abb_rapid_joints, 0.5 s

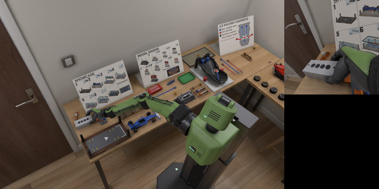R joints -15 61 53 -19 147, 361 -771 34, 72 -17 -67, -22 -97 1, 50, tips 15 13 125, 23 78 126, 6 78 125, -10 43 56. Torso joints 724. Base. Camera 654 202 1447, -41 -49 -77, -76 65 0
MoveAbsJ [-15.0,60.8,53.5,-19.1,147.4], vmax, fine, tool0;
g_MoveTo 49.6;
Set_thumb [14.6,12.9,124.5];
Set_index [23.2,77.5,125.5];
Set_middle [6.1,77.5,125.4];
Set_ring [-10.0,43.0,56.1];
Set_torso [724.4];
Set_base [0.0,0.0,0.0];

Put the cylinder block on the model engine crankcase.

MoveAbsJ [-15.5,61.0,53.8,-19.3,147.8], vmax, fine, tool0;
g_MoveTo 35.1;
Set_thumb [17.9,52.1,113.5];
Set_index [21.4,55.6,120.5];
Set_middle [5.5,57.5,119.4];
Set_ring [-9.9,42.2,56.6];
Set_torso [763.4];
